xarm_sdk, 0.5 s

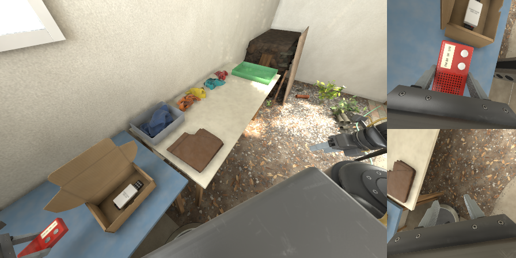R 190 -638 1068, 39 4 -92, -40 -90 -20, 59. L 337 446 931, 16 -40 -90, -83 -55 9, 69. Base. Camera 122 -31 1521, 62 -27 -74, -40 -92 0
right.set_servo_cartesian([189.8, -637.5, 1068.3, -167.6, -19.6, -28.1])
right.set_gripper_position(456)
left.set_servo_cartesian([337.1, 446.0, 930.7, 174.1, -24.7, -53.8])
left.set_gripper_position(536)
base.move(0.0, 0.0, 0.0)

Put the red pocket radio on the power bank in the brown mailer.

right.set_servo_cartesian([190.4, -638.1, 1067.8, -167.5, -19.6, -28.1])
left.set_servo_cartesian([358.1, 312.8, 938.9, 177.2, -22.8, -57.8])
left.set_gripper_position(450)
